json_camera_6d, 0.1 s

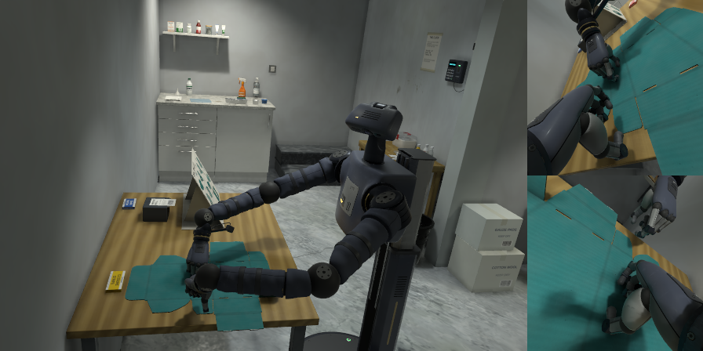R -224 378 1456, -8 94 32, 0 32 -95, 27, tips 17 17 107, 16 76 108, 6 43 75, -10 40 66, -21 39 60. L -195 404 1275, -12 89 44, 33 46 -83, 28, tips 16 -17 106, 16 -76 107, 6 -43 75, -10 -40 66, -21 -39 60. Base. Camera 861, 8 -94 -34
{"right": {"position": [-0.224, 0.378, 1.456], "rotation": [0.997, 0.079, 0.026, -0.001, 0.324, -0.946], "gripper": 0.027, "thumb": [0.017, 0.017, 0.107], "index": [0.016, 0.076, 0.108], "middle": [0.006, 0.043, 0.075], "ring": [-0.010, 0.040, 0.066], "little": [-0.021, 0.039, 0.060]}, "left": {"position": [-0.195, 0.404, 1.275], "rotation": [0.936, -0.044, 0.348, 0.329, 0.456, -0.827], "gripper": 0.028, "thumb": [0.016, -0.017, 0.106], "index": [0.016, -0.076, 0.107], "middle": [0.006, -0.043, 0.075], "ring": [-0.010, -0.040, 0.066], "little": [-0.021, -0.039, 0.060]}, "base": [0.000, 0.000, 0.000]}

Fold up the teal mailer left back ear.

{"right": {"position": [-0.225, 0.385, 1.460], "rotation": [0.997, 0.074, 0.025, -0.001, 0.324, -0.946], "gripper": 0.028, "thumb": [0.014, 0.016, 0.107], "index": [0.016, 0.076, 0.108], "middle": [0.006, 0.043, 0.075], "ring": [-0.011, 0.040, 0.067], "little": [-0.021, 0.039, 0.060]}, "left": {"position": [-0.196, 0.406, 1.276], "rotation": [0.937, -0.045, 0.347, 0.329, 0.456, -0.827], "gripper": 0.027, "thumb": [0.016, -0.017, 0.106], "index": [0.016, -0.076, 0.107], "middle": [0.006, -0.043, 0.075], "ring": [-0.010, -0.040, 0.066], "little": [-0.021, -0.039, 0.060]}, "base": [0.000, 0.000, -0.001]}
